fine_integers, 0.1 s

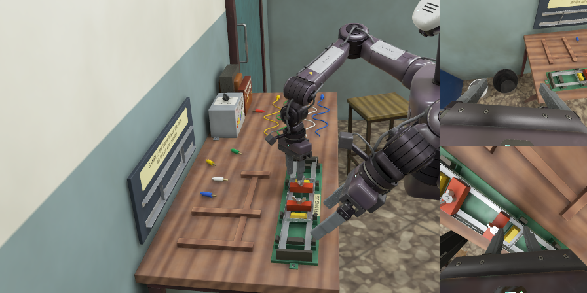R 464 -111 70, 1 1 -100, 80 -60 0, 40. L 267 438 302, 68 5 -73, -1 -100 -8, 110. Base. Camera 120 1236 854, 36 -82 -44, -93 -36 -9
46375,-11090,7041,-28091,-13992,-115,4021,26714,43794,30194,-28605,528,-11168,11000,0,0,0

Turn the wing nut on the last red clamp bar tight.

44362,-10947,7046,-28391,-13373,-64,4034,26645,43775,30210,-28597,521,-11182,11000,-19,-7,-2
